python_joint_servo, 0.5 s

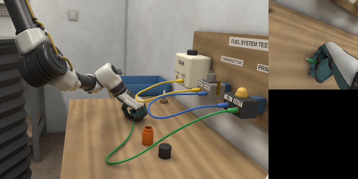R joints -18 31 92 -9 -65 102, 307 -507 -5, 18 3 -98, 13 -99 0, 0, tips 18 35 105, 19 57 107, 6 43 71, -10 40 64, -21 39 57. Torso joints 445. Base. Camera -601 -777 368, 93 28 -25, 30 -95 3
arm.servo_j([-0.321, 0.540, 1.612, -0.164, -1.132, 1.778])
arm.gripper.move(0.000)
arm.move_thumb(0.018, 0.035, 0.105)
arm.move_index(0.019, 0.057, 0.107)
arm.move_middle(0.006, 0.043, 0.071)
arm.move_ring(-0.010, 0.040, 0.064)
arm.move_little(-0.021, 0.039, 0.057)
torso.move(0.445)
base.move(0.000, 0.000, 0.000)

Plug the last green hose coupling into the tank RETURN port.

arm.servo_j([-0.335, 0.588, 1.703, -0.105, -1.238, 1.817])
arm.move_thumb(0.020, 0.050, 0.097)
arm.move_index(0.022, 0.043, 0.099)
arm.move_middle(0.006, 0.043, 0.067)
arm.move_ring(-0.010, 0.040, 0.059)
arm.move_little(-0.021, 0.039, 0.053)
